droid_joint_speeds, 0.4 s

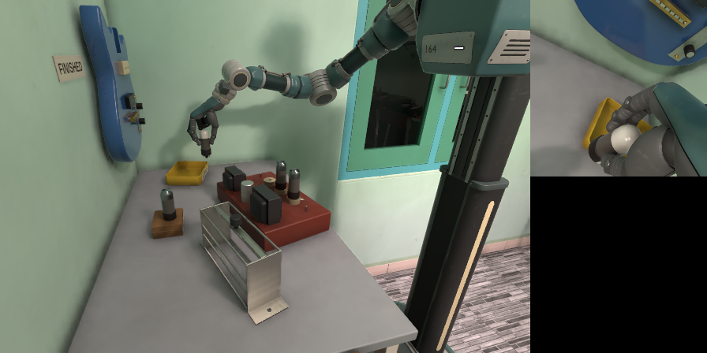R joints 30 41 -25 89 27 -71 34, 618 -313 967, -1 -1 -100, 97 -25 -1, 23, tips 15 29 125, 24 65 126, 7 68 125, -10 43 56, -22 42 51. Torso joints 828. Base. Camera 621 573 1220, -20 -89 -40, -98 22 0

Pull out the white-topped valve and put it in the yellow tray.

[0.44, -0.33, -0.06, -1.11, -0.18, 0.42, -0.13, 0.92, 0.000, 0.000, 0.000, 0.000, 0.000, 0.000, 0.000, 0.000, 0.000, 0.000, 0.000, 0.000, 0.000, 0.000, 0.000, 0.000, 0.000, 0.000, 0.000]
